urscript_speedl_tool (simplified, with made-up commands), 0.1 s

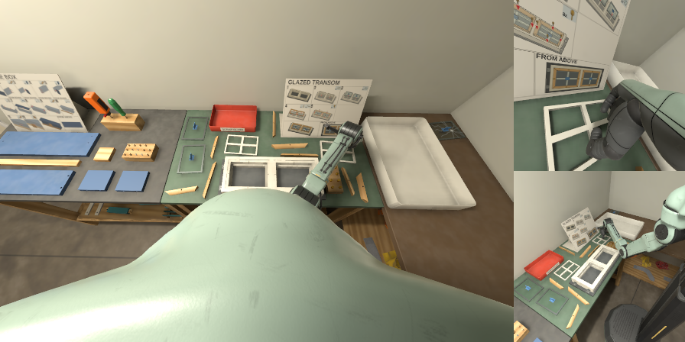R 445 746 537, 0 100 0, 79 0 62, 22, tips 22 27 129, 23 85 130, 8 52 90, -13 48 80. Base. Head 0 62. Camera 788, 0 88 47, 100 0 0

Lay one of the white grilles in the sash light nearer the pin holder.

speedl(in_tool([-0.004, 0.006, 0.071, 0.00, 0.00, -0.08]), a=5)
rq_move(206)
set_thumb([0.000, 0.000, 0.000])
set_index([0.000, 0.000, 0.000])
set_middle([0.000, 0.000, 0.000])
set_ring([0.000, 0.000, 0.000])
set_base([0.000, 0.000, 0.00])
set_head([0.00, 0.00])
